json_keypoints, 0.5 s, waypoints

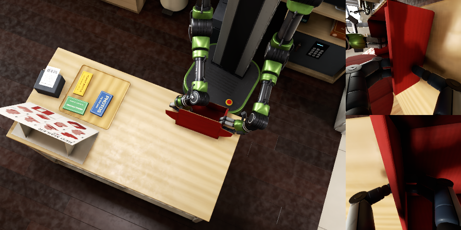R 564 -38 787, 10 -2 -99, -18 98 -4, 4, tips 0 -12 126, 12 9 127, -12 9 128. L 527 180 819, 23 -81 -53, -3 54 -84, 30, tips 0 24 130, 12 -23 130, -12 -23 131. Base. Camera 1128 228 2548, -28 -16 -95, -52 85 1
{"right": {"points": [551.5, -35.9, 906.3, 566.2, -49.8, 787.4, 562.0, -26.1, 786.6], "thumb": [0.0, -12.3, 126.0], "index": [11.5, 8.8, 127.2], "middle": [-11.5, 8.8, 128.0]}, "left": {"points": [499.6, 278.0, 883.0, 526.6, 193.9, 798.1, 528.0, 166.7, 840.2], "thumb": [0.0, 24.4, 129.6], "index": [11.5, -22.9, 130.4], "middle": [-11.5, -22.9, 130.5]}, "base": [0.0, 0.0, 0.000]}

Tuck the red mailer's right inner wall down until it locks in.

{"right": {"points": [550.9, -32.6, 900.6, 565.1, -45.8, 781.8, 561.5, -26.1, 780.9], "thumb": [0.0, -0.3, 119.3], "index": [11.5, 3.0, 124.7], "middle": [-11.5, 0.8, 124.7]}, "left": {"points": [499.3, 284.5, 894.5, 523.8, 197.7, 811.9, 524.0, 172.5, 852.0], "thumb": [0.0, 22.0, 129.7], "index": [11.5, -22.9, 131.4], "middle": [-11.5, -22.2, 129.8]}}
